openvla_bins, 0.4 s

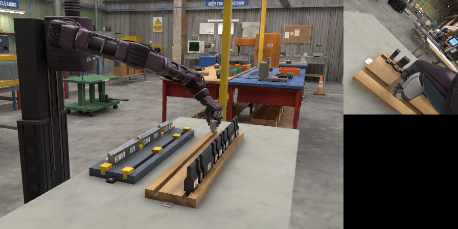R 175 37 1338, -3 97 22, 92 11 -37, 12, tips 13 21 104, 12 55 106, 5 37 53, -8 33 48, -18 34 44. Base. Camera 404, 2 -98 -22

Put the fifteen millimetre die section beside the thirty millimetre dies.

117 111 109 128 128 128 0 128 128 128 128 128 128 128 128 128 127 129 127 128 129 128 128 128 128
